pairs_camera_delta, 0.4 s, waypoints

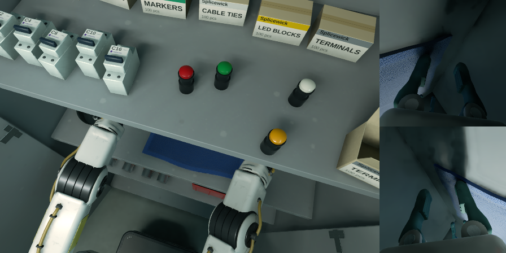R 224 -96 824, -19 -39 90, -22 91 35, 35. L -37 -170 859, 57 -17 80, 22 -91 -35, 35. Camera 1504, 0 -41 -91

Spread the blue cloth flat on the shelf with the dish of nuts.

R: position x=+0 y=+6 z=-36 rotation rx=+5.7 ry=+2.0 rz=-0.5 | L: position x=-10 y=-3 z=-31 rotation rx=+6.2 ry=+1.5 rz=-0.9 grip=+1
